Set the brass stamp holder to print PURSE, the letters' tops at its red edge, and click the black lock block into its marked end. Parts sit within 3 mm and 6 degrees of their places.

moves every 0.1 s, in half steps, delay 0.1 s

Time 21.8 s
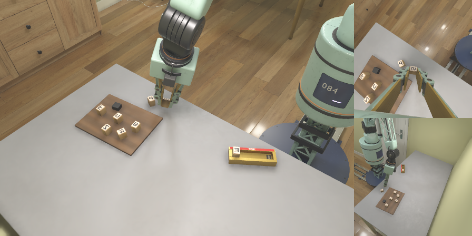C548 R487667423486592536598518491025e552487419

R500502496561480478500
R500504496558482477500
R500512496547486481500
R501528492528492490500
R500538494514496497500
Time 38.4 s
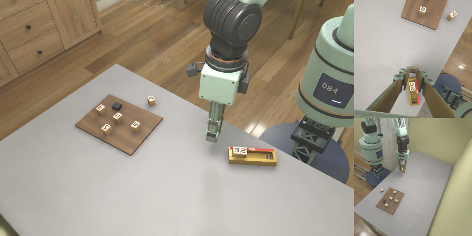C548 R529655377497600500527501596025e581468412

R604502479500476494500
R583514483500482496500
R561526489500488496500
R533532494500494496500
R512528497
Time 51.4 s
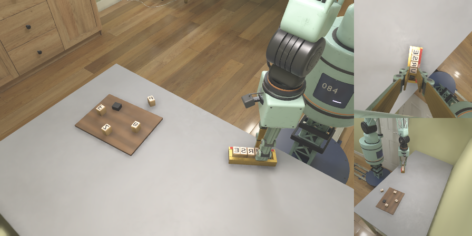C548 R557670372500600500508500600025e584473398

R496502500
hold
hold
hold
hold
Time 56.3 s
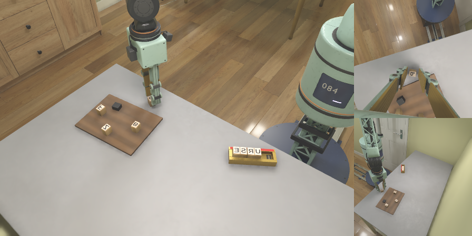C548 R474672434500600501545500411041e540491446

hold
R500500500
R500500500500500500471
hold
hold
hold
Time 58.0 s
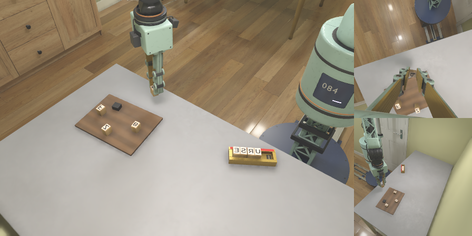C548 R483656428499600500541501409025e555476443

R609496422500518496500
R606500423498522495500
R608502424498522495500
R608502424497522497500
R609500422497524497500
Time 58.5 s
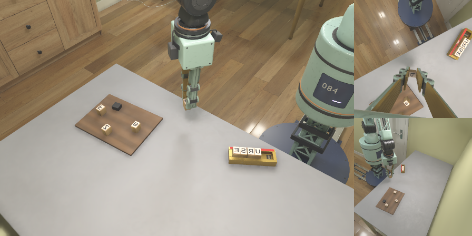C548 R512655407498600502524502403025e570469429

R609500422498524495500
R606502423498522495500
R608502424498522495500
R608500424496520494500
R603500426495518496500
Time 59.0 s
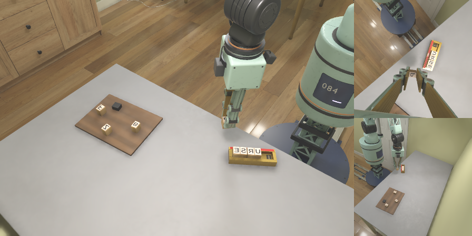C548 R540655387498600502502502400025e586464415

R597502430495516496500
R581514443498512495500
R559524458498506495500
R532530477
R513528490
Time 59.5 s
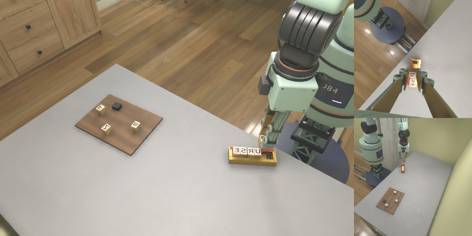C548 R561658372499600502492502400025e594465403

R503518499
hold
hold
hold
hold
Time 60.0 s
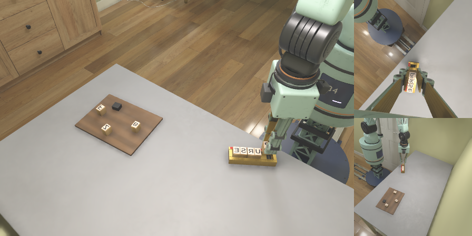C548 R562661372500600500492500400025e592467402

hold
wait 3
R500502500500502500500
R500508500
R500512500
R502512501
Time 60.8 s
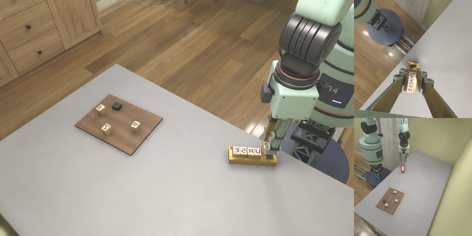C548 R562662372500600500491500400025e591468401

R502510501
R501510498
R501512498
R500512500
R500510500
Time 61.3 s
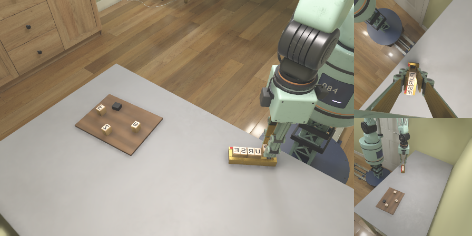C548 R562665371500600501491501400025e590470399

R500510500
R500510500
R500512500
R500510500
R500510500
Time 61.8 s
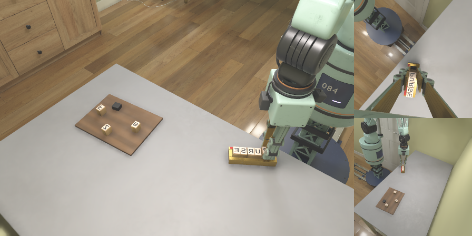C548 R562668372500600500491500400025e588472398

R498510499
R496508500
R496504500499502502513
hold
R500502500500500500500
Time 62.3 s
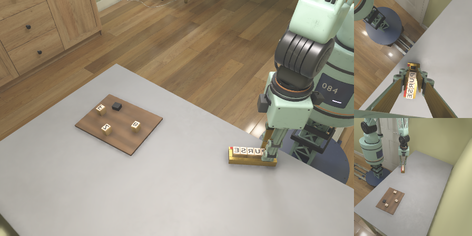C548 R562670372500600500490500400025e587473397

hold
hold
hold
hold
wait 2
R500480500
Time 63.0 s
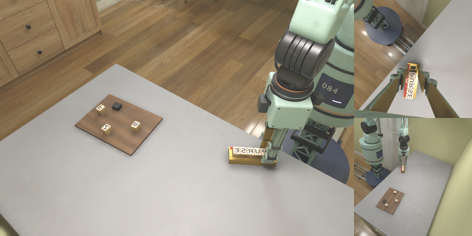C548 R562670372500600500491500400038e587473397

R497458501500500500503
R483436510498504499500
R461430520496512498500
R432450538495528496500
R409478551494544493500
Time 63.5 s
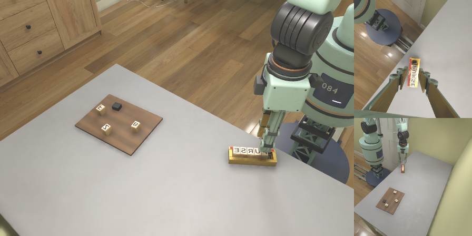C548 R554656376501600498481498402041e590464410

R393498557493554491500
R394500560491556490500
R395500558489556491500
R396502556487556490500
R396502556484558491500
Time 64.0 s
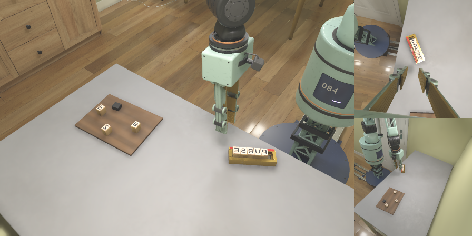C548 R526655391508599486435494424041e571468428

R396502556481560490500
R395502558479560489500
R393500559476560490500
R393500559473560491500
R388500559470558494500
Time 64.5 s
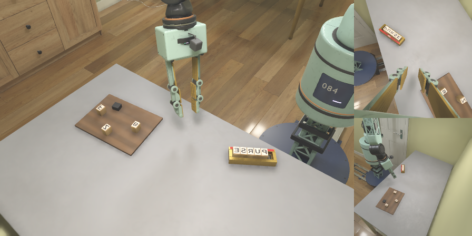C548 R498655406506593463404495471041e554476450

R385500560469556496500
R385500562468554498500
R385498562470552498500
R385500562471548501500
R388500559474542506500
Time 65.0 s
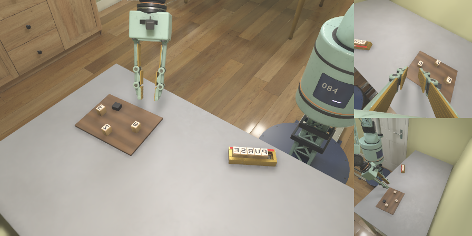C548 R468655422488580441402500519041e540487471

R393504557477536508500
R407510550483530508500
R433530535491520507500
R462544519493510506500
R482542507
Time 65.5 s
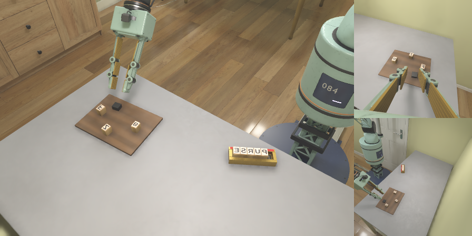C548 R447660434474571435408502539041e531500483

R495530502
R503514497
R503506497502502501500
hold
hold
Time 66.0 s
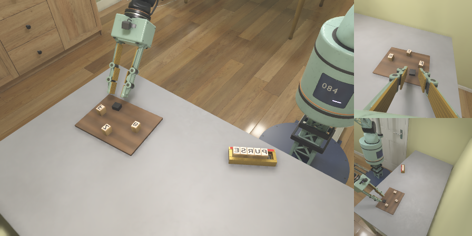C548 R446664434472571435408501540041e529502483

hold
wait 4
R497512497
R495522491
R494530489
R496528490501502503500
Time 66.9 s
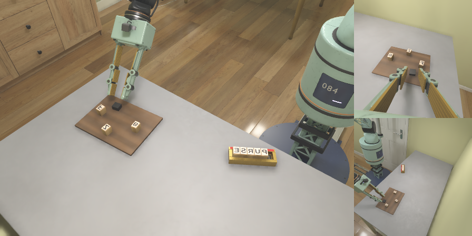C548 R445668433472571435408501540041e526505482

R498526490
R498522490
R497512497
R498504499
hold
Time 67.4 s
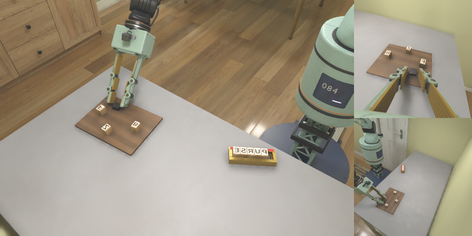C548 R445673431471571436409500541041e524508481

R500500500500500500471
hold
hold
hold
hold
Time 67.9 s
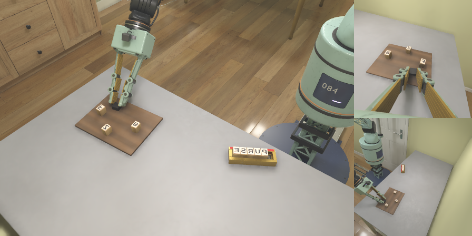C548 R445673431471571436409500541025e524508481

hold
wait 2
R498488499501498503500
R496478498501492507500
R496480498504474517500
R496492500505458528500
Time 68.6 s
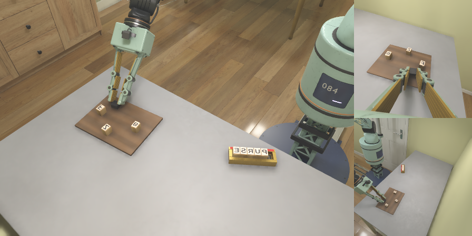C548 R444669430472570435406493533025e525507481

R496500500505450535500
R497498501504450536500
R497500501505450539500
R497500501505450539500
R496500498503450540500
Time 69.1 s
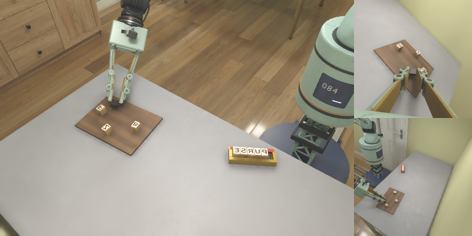C548 R443669431481566428410459486025e522513485

R498500499501450539500
R496500498501450539500
R496500500501452539500
R497500501503452540500
R497502501500452541500
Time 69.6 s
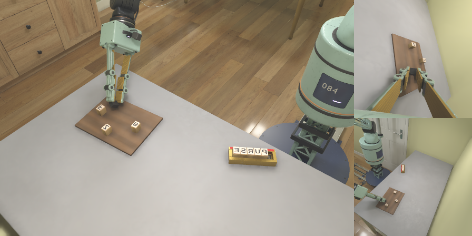C548 R442669430492563423446432450025e518520487

R498500499498452540500
R498500499498452540500
R498500499498450540500
R497502501497450542500
R496500500495452542500
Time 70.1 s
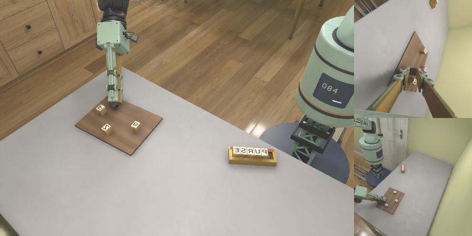C548 R442669431505562421503421438025e514527488

R498500499496452540500
R498502499496452540500
R498500499494450539500
R496500498492450540500
R496502498493450538500
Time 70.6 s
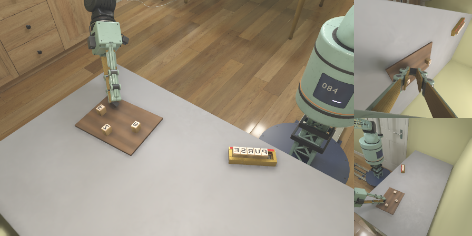C548 R441669431518562424557430456025e511534486

R498502499493450538500
R498500499491450537500
R498500499491450537500
R497502501489450537500
R498500499490448535500
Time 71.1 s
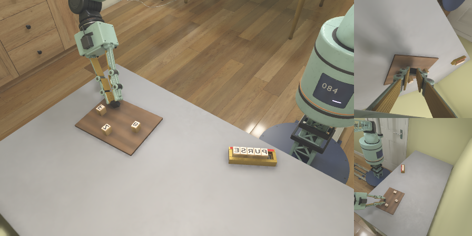C548 R441669431530565430589455497025e507541483

R496502498490448535500
R498502499489446532500
R497500501489446532500
R498502499488448529500
R498504499486450527500
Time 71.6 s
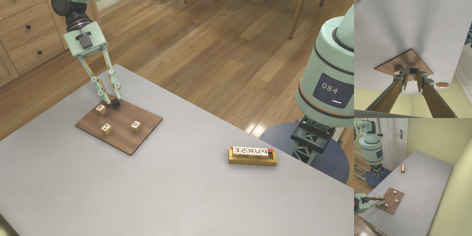C548 R440669431542569441588486546025e505548477

R496506498489458521500
R496508500491470516500
R498514499496484509500
R498520499499496502515
R500512500500500500500
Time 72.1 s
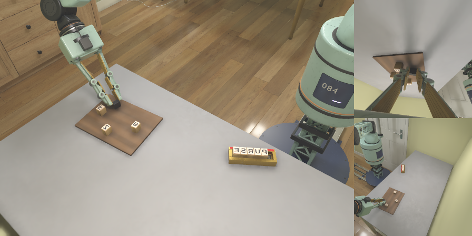C548 R439672431547571447575500566027e503555473

hold
hold
hold
R500502500
hold
hold
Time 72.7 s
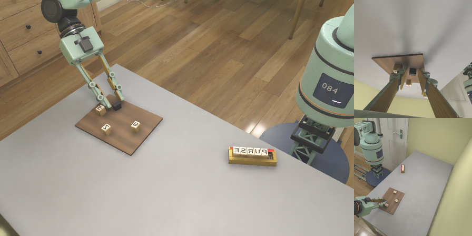C548 R439673431547571447575500566040e502555474

hold
R500484500
R501470498502500501500
R504462495517502507500
R509468489531504513500
R513476484543502522500
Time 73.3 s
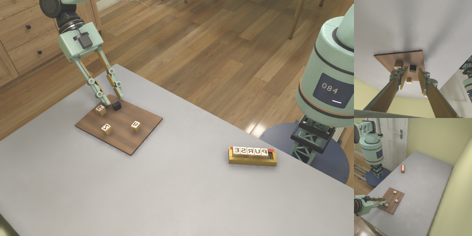C548 R439667430544575451576497565040e507542470

R510488487550500530500
R510490487552498535500
R510486487550496541500
R509486489543494542500
R510488487534492538500
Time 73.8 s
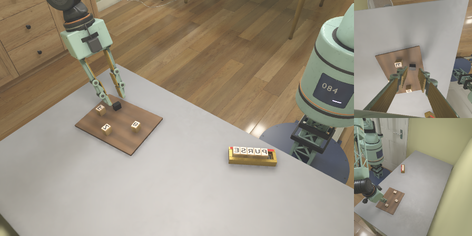C548 R443664427519597485578495562040e524511450

R509490489523492527500
R507492490514494519500
R502496494509496510500
R502498496
R501502498502500501500
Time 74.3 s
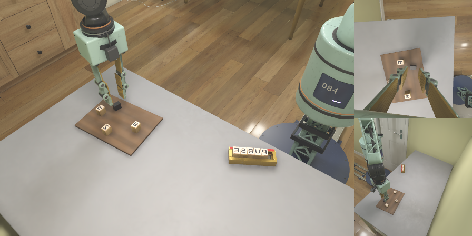C548 R444662425500600499575500566040e532501443

hold
hold
R500500500
hold
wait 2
R501512498
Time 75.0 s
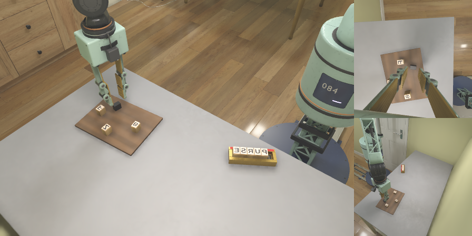C548 R444662424500600500576500565040e532501443

R503524497
R503534497
R503532499
R500526500
R498518499
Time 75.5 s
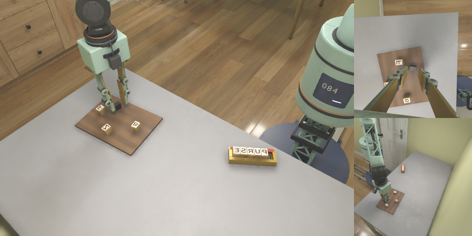C548 R445670424500600500576500565040e529505442

hold
R500504500
R502500501500500500472
hold
hold
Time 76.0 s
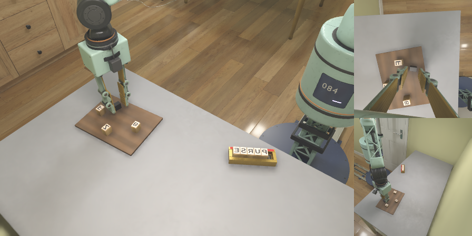C548 R445671424500600500576500565030e529505442

hold
hold
hold
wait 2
R500482500
R503460499
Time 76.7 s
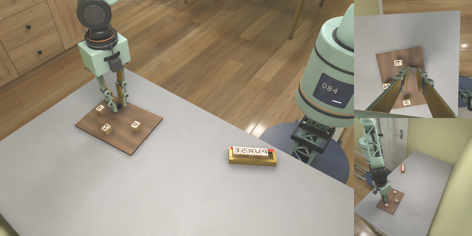C548 R445670424500600500576500565025e529505442

R516432494500498500500
R535422484
R572442469501492498500
R599474457502486496500
R615496449502482496500
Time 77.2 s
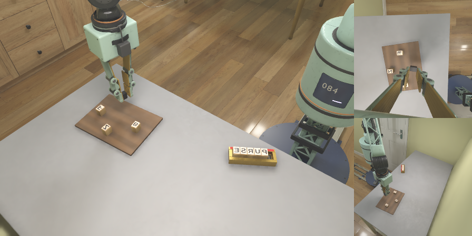C548 R459656418499600500572501570025e543489440

R620500449502480496500
R620500449500478496500
R618500448500476496500
R618500448501476494500
R620500449500474494500
